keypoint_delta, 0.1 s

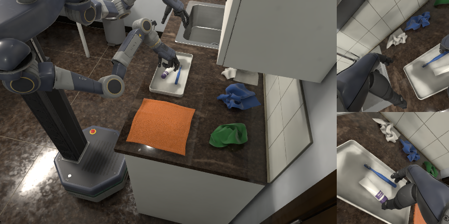R 20 773 902, 0 100 0, 98 0 -19, 67, tips 16 8 127, 23 92 128, 5 89 129, -10 33 86, -20 37 88. L 53 647 1079, 0 100 0, -97 0 23, 96, tips 15 12 123, 23 -106 124, 6 -106 125, -10 -40 66, -21 -39 60. Base. Camera 1761, 3 79 62, 100 -3 0

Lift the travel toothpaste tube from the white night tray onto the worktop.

R500500500472500506528500495t500479496i501512497m501516496r500507481l499501474 L500500500500500500500500500t500500500i500500500m500500500r500500500l500500500 B500500500
